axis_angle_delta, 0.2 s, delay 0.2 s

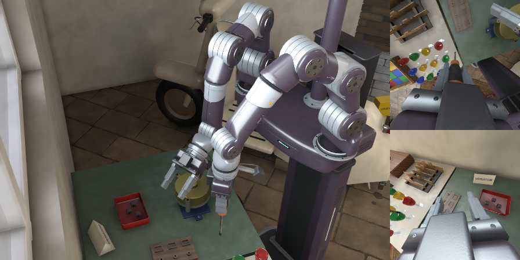R 479 -57 199, 80 24 -55, 29 -96 0, 60. L 436 135 286, 0 -1 -100, -76 -65 1, 30. Base. Camera 979 790 1246, -44 -64 -63, -83 56 0

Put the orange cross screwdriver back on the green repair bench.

right position: -4.0 9.2 2.8; rotation: 0.33 -0.71 0.63 21.7
left position: 0.0 0.1 0.0; rotation: -0.97 -0.15 0.19 0.1; gripper: 2.0
base: 0.0 0.0 0.0
